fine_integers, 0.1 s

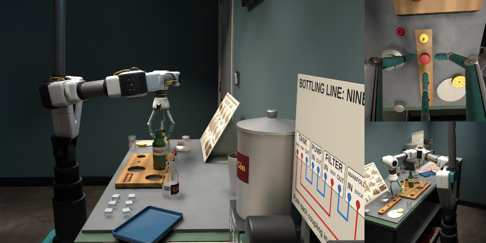R 485 12 78, 0 -1 -100, -84 54 0, 52, tips 0 -33 199, 28 16 200, -28 16 200. Base. Camera 616 -1605 481, -2 98 -19, 100 2 -2
48450,1244,7838,15079,-27536,92,5205,0,-3263,19939,2762,1589,19979,-2835,1644,19984,0,0,0

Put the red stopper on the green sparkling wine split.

48450,1258,7487,15088,-27552,68,5078,0,-3195,19934,2618,1488,19976,-2686,1549,19981,-2,2,1
